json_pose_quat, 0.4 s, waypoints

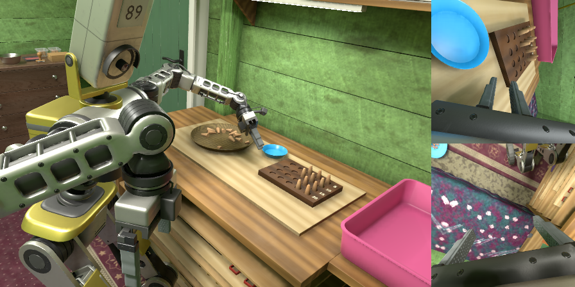R 318 -346 254, 0 0 -100, 0 100 0, 110. L 417 464 80, 57 -57 -59, 8 -68 73, 25. Base. Camera 487 -716 636, -18 88 -43, 97 23 6
{"right": {"position": [0.318, -0.346, 0.254], "rotation": [0.000, 0.000, -1.000, 0.000], "gripper": 0.110}, "left": {"position": [0.417, 0.464, 0.080], "rotation": [0.371, 0.878, 0.155, 0.259], "gripper": 0.025}, "base": [0.000, 0.000, 0.000]}

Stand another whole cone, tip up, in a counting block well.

{"right": {"position": [0.318, -0.347, 0.254]}, "left": {"position": [0.351, 0.498, 0.082], "rotation": [0.357, 0.810, 0.448, 0.125]}}
